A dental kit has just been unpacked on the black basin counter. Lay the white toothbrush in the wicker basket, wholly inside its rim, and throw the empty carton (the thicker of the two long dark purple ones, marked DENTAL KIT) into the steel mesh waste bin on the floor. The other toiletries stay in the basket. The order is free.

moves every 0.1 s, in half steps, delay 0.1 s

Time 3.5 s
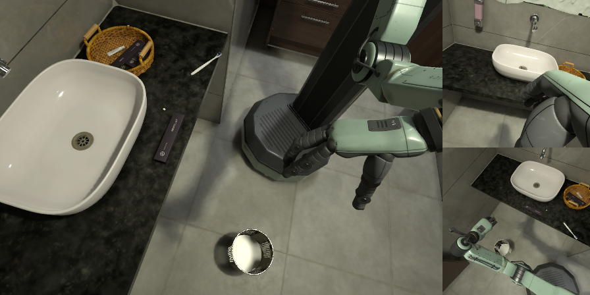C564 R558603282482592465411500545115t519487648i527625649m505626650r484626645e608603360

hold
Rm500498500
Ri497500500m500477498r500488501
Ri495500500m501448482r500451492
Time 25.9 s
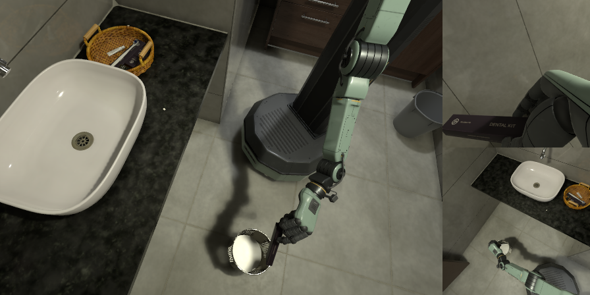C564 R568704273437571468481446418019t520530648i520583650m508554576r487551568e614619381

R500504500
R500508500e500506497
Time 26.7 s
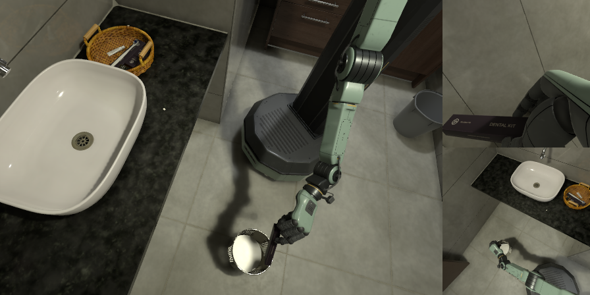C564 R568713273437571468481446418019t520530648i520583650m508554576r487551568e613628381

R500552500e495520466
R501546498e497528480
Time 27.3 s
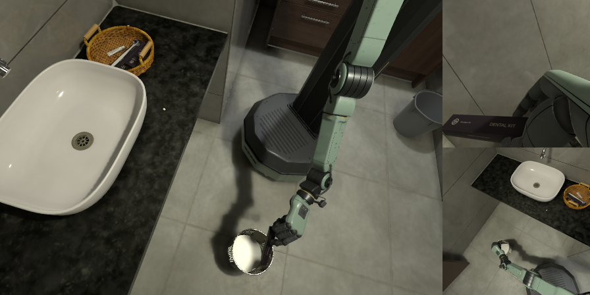C564 R568726273437571468481446418019t520530648i520583650m508554576r487551568e613637376

R500542500e498540499
R500540500e501544506
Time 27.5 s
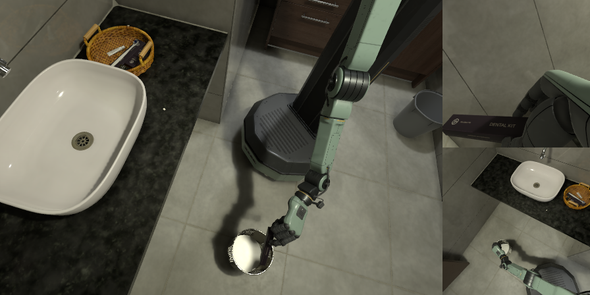C564 R568732273437571468481446418019t520530648i520583650m508554576r487551568e613644376

R500540500e500544503
R500542500e499538494
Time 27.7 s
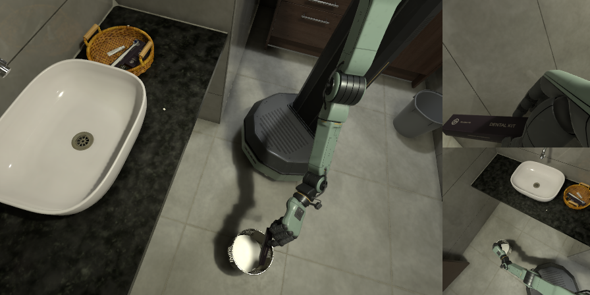C564 R568735273437571468481446418019t520530648i520583650m508554576r487551568e613646377

R500540500e498540499
R500538500e501544506
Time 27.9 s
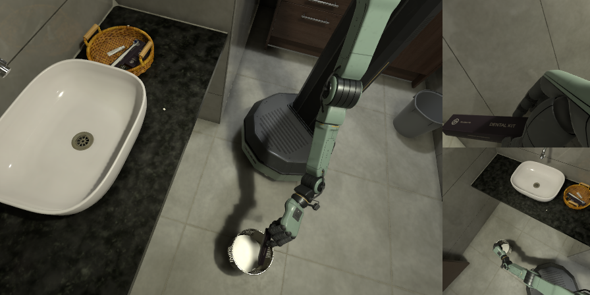C564 R568740273437571468481446418019t520530648i520583650m508554576r487551568e613651376

R500538500e500544507
R500540500e498538496
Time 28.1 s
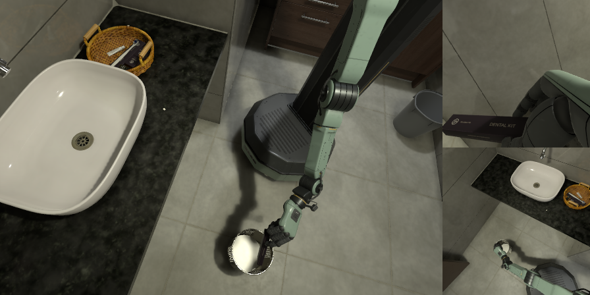C564 R568745273437571468481446418019t520530648i520583650m508554576r487551568e613656377

R500542500e499536494
R500540500e500544503
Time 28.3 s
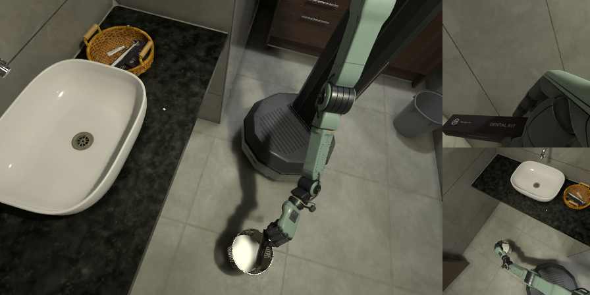C564 R568750273437571468481446418019t520530648i520583650m508554576r487551568e613662376

R500542500e500542500
R500540500e500544503
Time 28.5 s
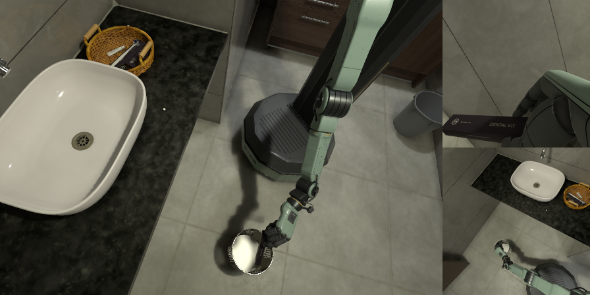C564 R568755273437571468481446418019t520530648i520583650m508554576r487551568e613667377

R500540500e500542500
R499540502e500542503
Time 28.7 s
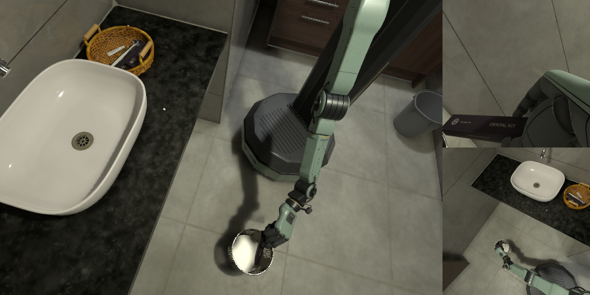C564 R568758273437571468481446418019t520530648i520583650m508554576r487551568e613669377

R498538499e500538497
R500540500e500540503
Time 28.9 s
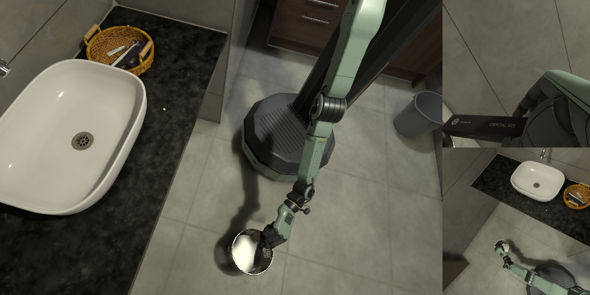C564 R568763273437571468481446418019t520530648i520583650m508554576r487551568e613674377

R500538500e501544506
R502540501e500540500
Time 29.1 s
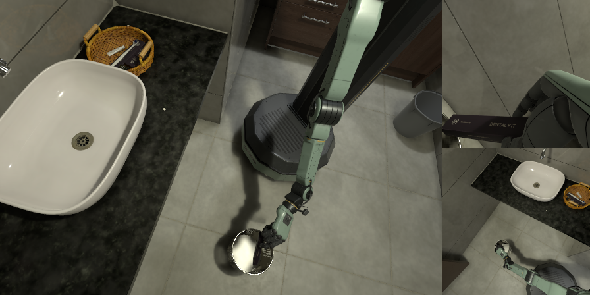C564 R568767273437571468481446418019t520530648i520583650m508554576r487551568e613678377

R500538500e500538497
R500538500e500540500
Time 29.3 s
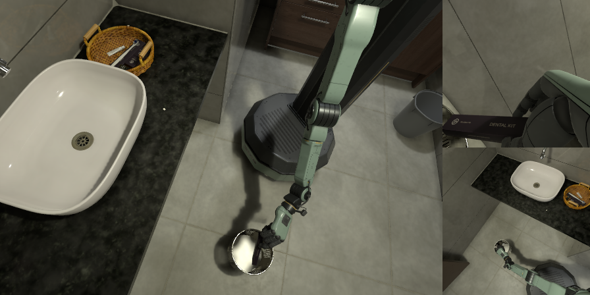C564 R568773273437571468481446418019t520530648i520583650m508554576r487551568e613685377

R500540500e500538497
R500540500e500538497
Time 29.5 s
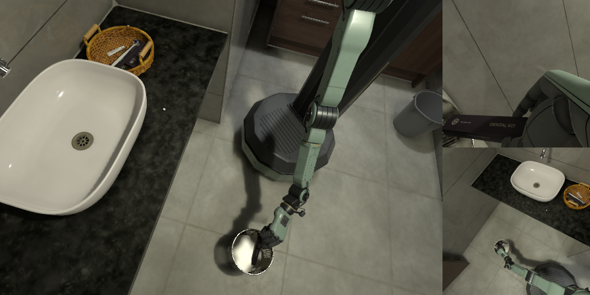C564 R568777273437571468481446418019t520530648i520583650m508554576r487551568e613689377

R500538500e500542503
R500538500e501542506
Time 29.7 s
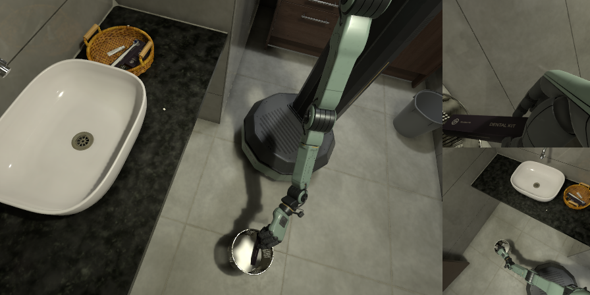C564 R568780273437571468481446418019t520530648i520583650m508554576r487551568e613691377

R500540500e500538497
R500540500e500540500
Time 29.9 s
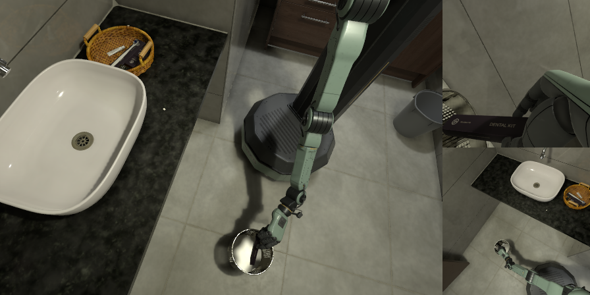C564 R568785273437571468481446418019t520530648i520583650m508554576r487551568e613696377

R500534500e501550516
R500528500e503558530
